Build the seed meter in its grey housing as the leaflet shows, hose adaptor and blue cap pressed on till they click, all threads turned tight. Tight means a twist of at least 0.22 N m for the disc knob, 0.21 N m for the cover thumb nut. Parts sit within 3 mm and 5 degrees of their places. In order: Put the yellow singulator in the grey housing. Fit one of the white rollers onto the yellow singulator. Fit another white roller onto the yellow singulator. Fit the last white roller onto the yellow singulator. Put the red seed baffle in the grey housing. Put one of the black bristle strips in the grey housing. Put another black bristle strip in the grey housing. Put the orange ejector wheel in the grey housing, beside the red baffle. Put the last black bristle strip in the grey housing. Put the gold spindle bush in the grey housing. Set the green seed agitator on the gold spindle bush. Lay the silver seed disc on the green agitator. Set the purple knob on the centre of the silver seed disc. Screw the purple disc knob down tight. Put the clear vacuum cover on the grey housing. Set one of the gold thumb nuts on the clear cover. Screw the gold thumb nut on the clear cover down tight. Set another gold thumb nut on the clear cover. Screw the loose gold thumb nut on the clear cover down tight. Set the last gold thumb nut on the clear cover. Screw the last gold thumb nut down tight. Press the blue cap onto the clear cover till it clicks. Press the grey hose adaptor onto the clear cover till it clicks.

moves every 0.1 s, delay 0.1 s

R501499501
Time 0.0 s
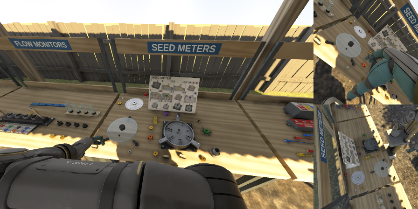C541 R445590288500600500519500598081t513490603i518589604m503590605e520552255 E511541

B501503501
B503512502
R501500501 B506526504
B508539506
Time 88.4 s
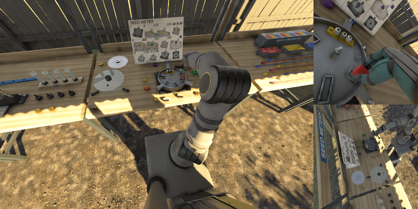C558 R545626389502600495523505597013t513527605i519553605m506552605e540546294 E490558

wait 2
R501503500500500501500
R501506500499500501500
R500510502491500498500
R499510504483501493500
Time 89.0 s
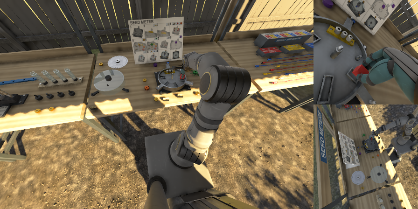C558 R546627389501600494523505597013t513527605i519553605m506552605e540546294 E490558

R498509504484501493500
R499506503
R500504500
R500503500
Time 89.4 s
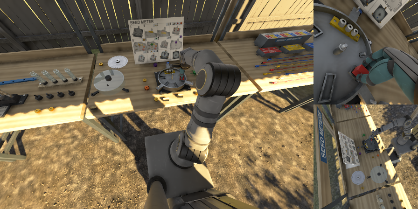C558 R545630390507597478525519595013t513527605i519553605m506552605e540550301 E490558

R499502501501500499500
R498501501503500499500
R499502499508499498500
R499502497513498499500
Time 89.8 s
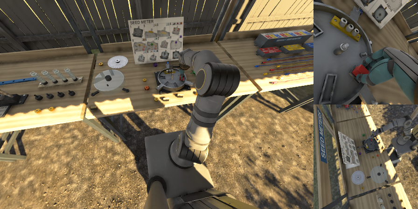C558 R545631390509598482525516596013t513527605i519553605m506552605e540549301 E490558

R501504496513498504500
R502503497509499508500
R503504498504500509500
R503503499502500506500
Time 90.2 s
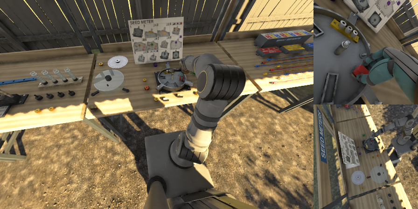C558 R545632389503600494523505597013t513527605i519553605m506553605e540547296 E490558

hold
R501501499
hold
hold
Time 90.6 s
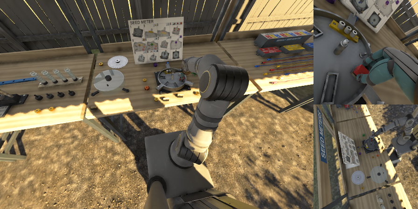C558 R546633389500600495522505597013t513527605i519553605m506553605e541547296 E490558

Rt500509497i500495498m499495498
Rt500503499i500498499m500498499
Rt500499500i500501500m500501500
Rt500499500
Rt500498500i500502500m500502500
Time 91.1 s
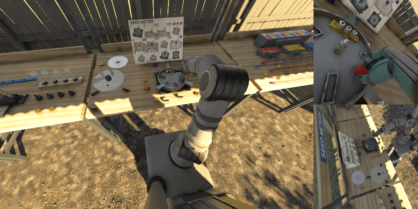C558 R546633389500600495522505597016t513526605i520555605m506555606e541547296 E490558

Rt500497500i500502500m500502500
Rt500497500i500503500m500503500
R500500501t500497500m500502500
R500499501i500500501
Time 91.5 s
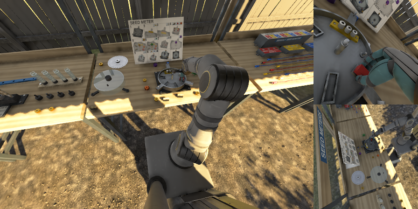C558 R545633389500600495522505597023t512522605i520558605m506557606e541547296 E490558

R500493500500501501500i500499500
R498484496500504501500t500497500i500501500m500502500
R490476487500512500500t500492500i500508500m500508500
R480473475501523500500t500487500i500513500m500513500
R469479461502535499500t500488500i500512500
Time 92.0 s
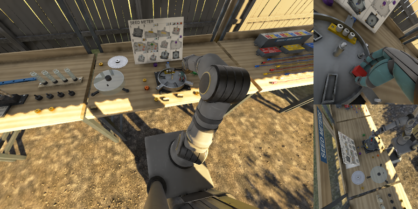C558 R544628386499600495530505595032t512517605i520562606m506562606e537545291 E490558

R463488450503545499500
R458496444503552498500
R456499442503555497500
R456504442502555497500
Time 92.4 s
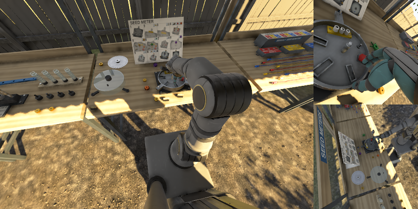C558 R531623370499600499574502567051t512508605i520571606m506571606e531542282 E490558

R459509445501552497500
R467516455500542497500
R476519468500530498500
R487516482499516499500
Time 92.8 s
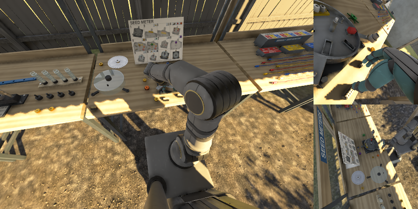C558 R519626354502600501598498521051t512507605i520571606m506571606e528543285 E490558

R494509492499507500500
hold
hold
hold
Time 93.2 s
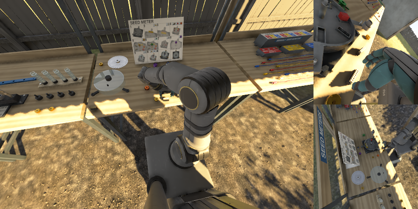C558 R515630349503600501600497507051t512507605i520571606m506571606e526544288 E490558

R501506501500501501500
R502513500
R502519500
R501519500t500502500i500498500m500499500e501505512
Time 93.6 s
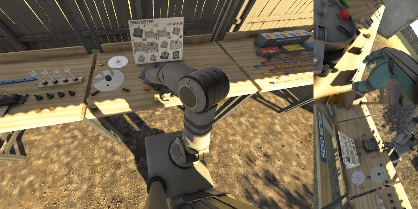C558 R515632349503600500600497506051t512507605i520571606m506571606e526545289 E490558

R500515501t501504500i500499500m500498500e501504511
R501510501t500501500i500499500m500499500e501503508
Ri500499500
hold
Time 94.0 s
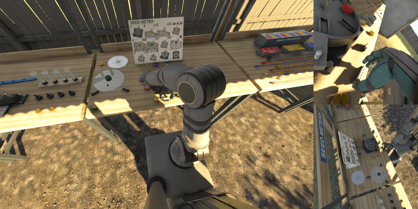C558 R515637349503600500600497506048t513509605i520570606m506570606e526546293 E490558

hold
Rt500502500i500498500m500497500
Rt500505500i500496500m500495500
Ri500495500m500495500
Rt500504500i500495500m500494500
Rt500504500i500495500m500494500
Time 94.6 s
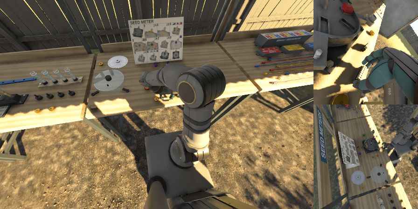C558 R516638349503600500600497506040t513513605i520565606m506565606e526546293 E490558

Rt500504500i500495500m500494500
Rt500499500i500494500m500499500
Ri500494500
Rt500505499i500499499m500497498
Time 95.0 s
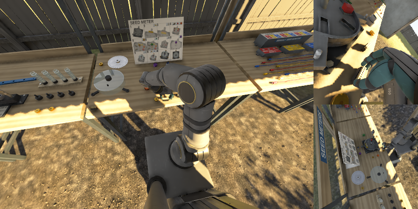C558 R516637349503600500600497506035t513514605i520561606m506561606e526546293 E490558

Rt501511498i500498499m500494498
Rt500509499m500495499
Rt500505499
hold
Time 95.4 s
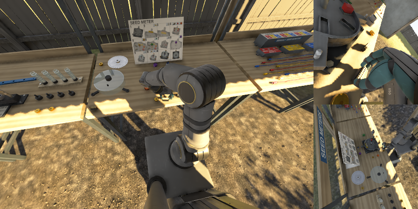C558 R516637349503600500600497506032t513515604i520558605m506561605e526546293 E490558

hold
R501492508499495500500t500506500
R501483519499487500500t500507500i500499500m499494499
R502470538500473500500
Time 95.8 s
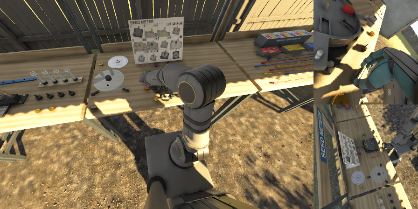C558 R516636350503600500600498508032t513515604i520558605m506561606e526546293 E490558

R503463553500461500500i500498500m500493498
R504467564501453500500t499507499
R505477566501452500500t499509499
R504489554501460500500t499510498i500498499m500492497
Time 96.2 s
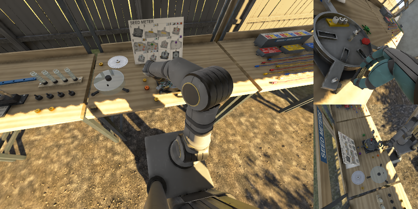C558 R516626368502600501586498551031t513515605i520556605m506561606e528545290 E490558

R504495539501471500500t500511498m499491497
R502498521501484500500t500512497i499498499
Rt500512498
Rm500490497
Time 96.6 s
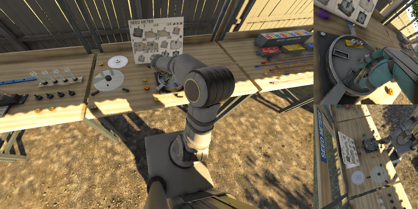C558 R517624381502600502565498576029t513516604i519554604m505561606e530545292 E490558

Rt499511498
hold
R500501500500499500500
R499506500499493500500
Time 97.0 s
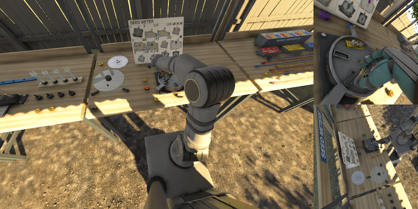C558 R517624381502600502565497576029t513516604i519554604m505561606e530545292 E490558

R499511499499488502500
R503514499499489510500
R506512499500494519500
R507508500500499518500
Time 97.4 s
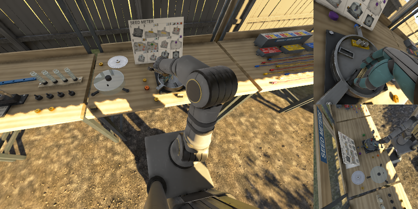C558 R517627380496600501556502583029t513516604i519554604m505561606e531545291 E490558

R504505501
R501503501
R500503500
R501502501499500499500
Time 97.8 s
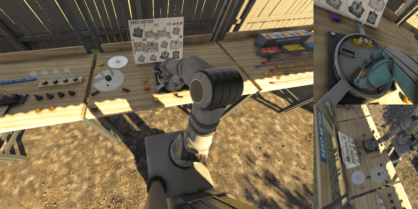C558 R518629381483599501555509583029t513516604i519554604m505561606e533544290 E490558

R502502501498500498500
R500502503495499493500
R498502503494499488500
R495503502497499486500
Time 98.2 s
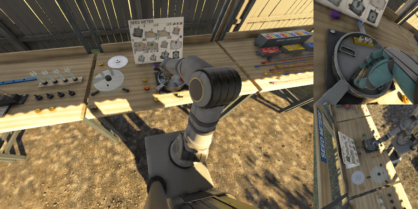C558 R518630381489599497555509583029t513516604i519554604m505561606e532545293 E490558

R495503500503499488500
R497504498506500492500t498511498
R498504498505500496500
hold
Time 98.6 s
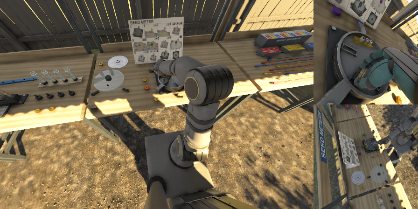C558 R517631381501600500555500583029t513516604i519554604m505561606e530546294 E490558

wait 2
Rt499508499m500492498
Rt500503499m500497499
Rt500499500i500501500m500501500
Rt500499500i500502500m500501500
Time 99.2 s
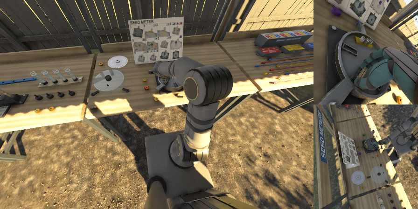C558 R517632381501600501555498583030t512515604i519554604m505562606e530546294 E490558

Rt500498500i500503500m500502500
Rt500498500i500503500m500502500
Rt500494500i500508501m500506500
Rt500493500i500509501
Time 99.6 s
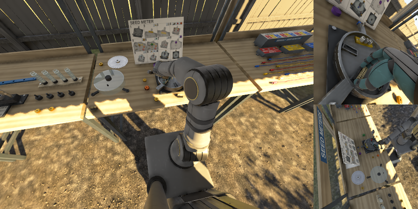C558 R517632381501600501555498583034t512514604i519557604m505565606e530546294 E490558

Rt500492500i501509501m500503499
hold
Rt500492500
Rt500491500
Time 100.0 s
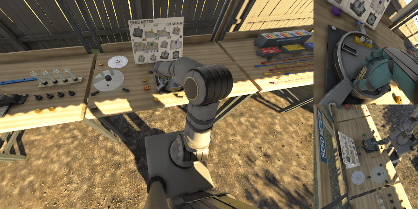C558 R517632381501600501555498583042t513513604i520567605m505568605e530546294 E490558

R499499499i500501500
R498493499500499500500t500491500
R495485497500497500500t500488500i500503500m500502500
R484478493500491500500t500494500i500503500m500503500
R469476487500483500500t500501500i500503500
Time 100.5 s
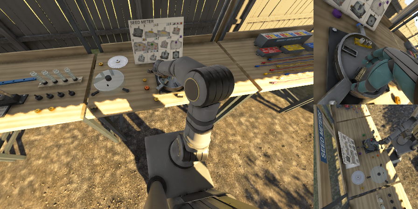C558 R516629380501600501554498584053t512504604i520569605m505569605e530546293 E490558

R450483479500473500500t500504500
R436491473500465500500t500504500
R428498470500461500500
R425500469500459500500
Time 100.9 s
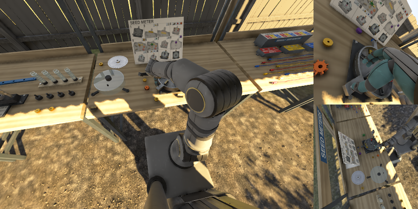C558 R496623372501600502518498598052t513507604i520571605m505571605e529543284 E490558

R424500469500459501500
R423500468500458501500
R423499468500458501500
R423500469500458501500
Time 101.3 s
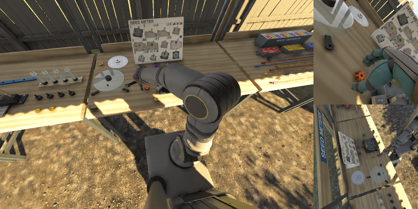C558 R472623362500600502475498597052t513507604i520571605m505571605e528543283 E490558

R424499469500459501500e495509526
R424500469500459501500
R424499469500459501500
R423499469499458501500
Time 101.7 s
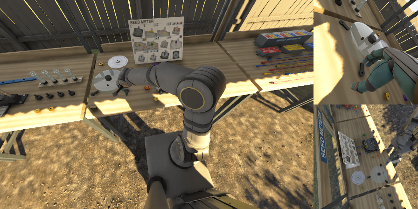C558 R446623351499600502432498573052t513507604i520571605m505571605e525545290 E490558

R423499469499458501500
R424500470499458501500
R426504471500460501500
R432509474500463501500
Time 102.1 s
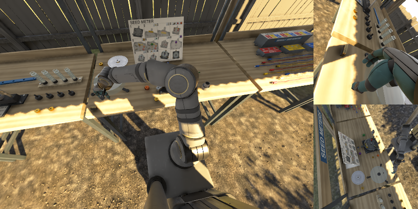C558 R419623340498600501405498532052t513507604i520571605m505571605e519555307 E490558

R446516479499471501500
R463519486499480501500
R481515493500489501500
hold
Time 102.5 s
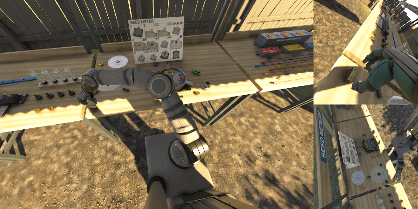C558 R401629333498600500400498497052t513507604i520571605m505571605e503574317 E490558

R500502500500499501500
hold
hold
R502507500500498500500
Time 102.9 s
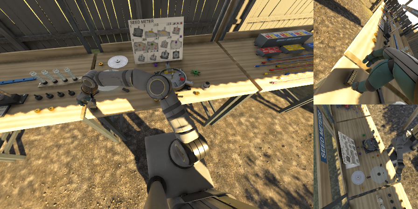C558 R400629333497600500400497496052t513507604i520571605m505571605e503574317 E490558

R504515500500496500500
R504520500
R503518500t500502500i500499500m500498500
R501513500500499500500t500505500i500497500
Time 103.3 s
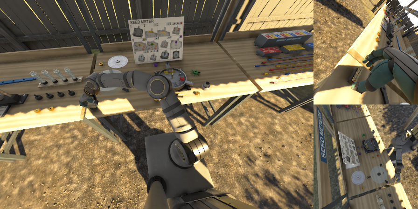C558 R401635333497600500400497493051t513507604i520571605m505571605e503576319 E490558

R501509500t500502500i500499500
hold
Rt500499500
hold
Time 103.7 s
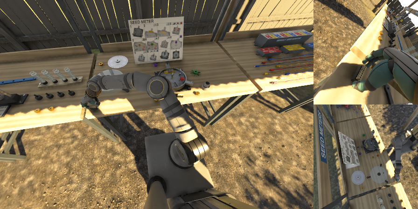C558 R401637333497600500400497492047t513510604i520570605m505570605e503577319 E490558

Rt500505500i500495500m500495500
hold
Ri500495500m500495500
Rt500504500i500495500m500495500
Rt500504500i500495500m500495500
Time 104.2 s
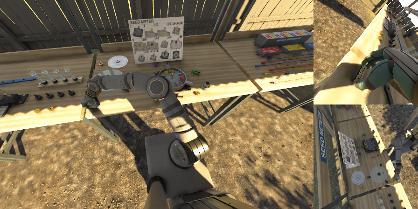C558 R401637333497600500400497492037t513514604i520564605m505564605e503577319 E490558

Ri500495500m500495500
Rt500501500i500501500m501500500
Rt500506499i500499500m500499499
Rt501511498i499497499m500497498
Rt501512498i499494499m499494498
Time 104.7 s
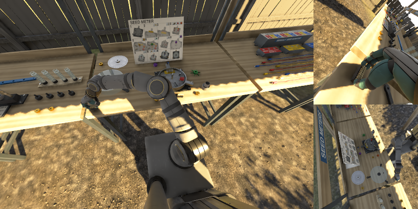C558 R401637333497600500400497492034t513515604i520562605m506563605e503577319 E490558

hold
Rt501511498i499494499m500493499
Ri499494499
hold
